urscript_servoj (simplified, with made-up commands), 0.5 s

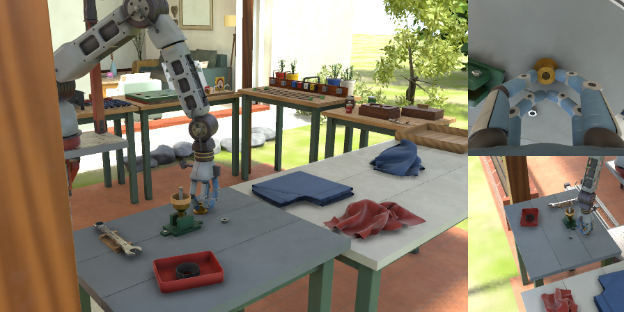R joints -35 52 108 0 20 -79, 622 298 30, 0 0 -100, -41 91 0, 23, tips 18 -19 147, 18 20 147, -18 8 143, -18 -8 143. Torso joints 556. Camera 1692 -491 590, -73 62 -29, 65 76 0
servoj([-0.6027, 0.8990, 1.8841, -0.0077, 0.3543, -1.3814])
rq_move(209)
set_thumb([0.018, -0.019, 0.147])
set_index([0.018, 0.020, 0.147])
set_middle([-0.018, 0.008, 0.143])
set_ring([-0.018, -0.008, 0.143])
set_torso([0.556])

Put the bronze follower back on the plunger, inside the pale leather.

servoj([-0.6031, 0.8099, 1.9075, -0.0067, 0.4197, -1.3820])
rq_move(239)
set_thumb([0.018, -0.004, 0.141])
set_index([0.018, -0.001, 0.138])
set_middle([-0.018, -0.001, 0.138])
set_ring([-0.018, 0.001, 0.138])
